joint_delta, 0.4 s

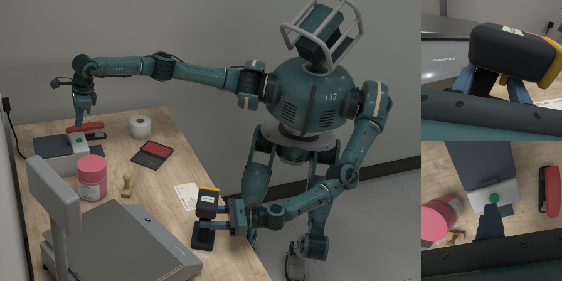R joints 128 76 -114 44 -97 98 -154, 369 -733 934, 7 -13 -99, -88 -48 0, 0. L joints 63 -14 -58 37 130 -33 93, 599 -258 857, 25 -97 -4, -97 -25 1, 48. Torso joints 235. Camera 1659 -121 1890, -81 -11 -58, -20 98 9

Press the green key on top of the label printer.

R485507500502507486500501 L500499500498500499500538
